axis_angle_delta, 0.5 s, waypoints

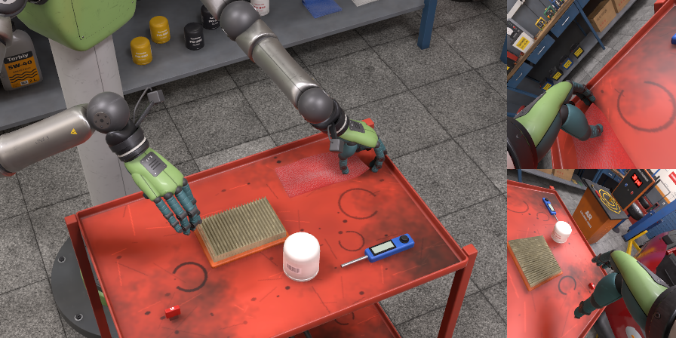R 559 -315 191, 0 0 -100, 100 0 0, 96, tips 15 -12 123, 21 106 124, 4 106 125, -13 107 122, -28 104 102. L 722 127 16, 1 1 -100, -68 -73 -1, 50, tips 14 -14 124, 24 -79 125, 7 -79 125, -10 -40 66, -22 -39 60. Camera 1258 -973 1275, -42 55 -72, 81 59 -2

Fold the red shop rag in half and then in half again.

right position: 0.0 0.0 0.0
left position: -0.4 -0.3 -0.3; rotation: 0.67 0.58 0.46 0.1; gripper: 3.9; thumb: 0.1 -0.6 0.0; index: 0.0 0.5 0.0; middle: 0.0 0.5 0.0; ring: 0.0 0.0 0.0; little: 0.0 0.0 -0.1
